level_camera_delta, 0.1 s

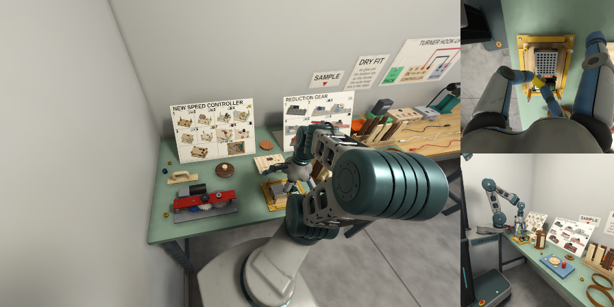R 243 598 398, 0 100 0, 56 0 83, 25, tips 0 -22 157, 111 0 148, 0 22 157, -112 0 148. Base. Camera 698, 0 71 70, 100 0 0

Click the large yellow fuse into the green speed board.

R501516501500500500485t500503499i500500500m500496498r500500500 B500500500
